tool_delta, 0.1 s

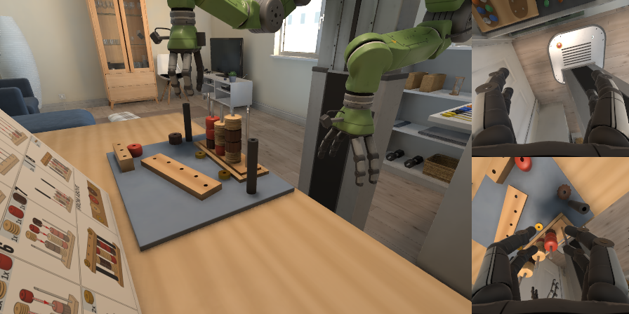R -127 120 684, 0 100 -1, 20 0 98, 44, tips 18 -30 147, 18 30 147, -18 30 146, -18 -31 147. L 274 287 556, 0 100 0, -28 0 96, 126, tips 18 74 147, 18 -74 147, -18 -74 147, -18 74 147. Base. Camera 1095, 0 43 90, 100 0 0

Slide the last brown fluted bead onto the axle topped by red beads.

R535520500500500469499t500500500i500500500m500500500r500500500 L500500500
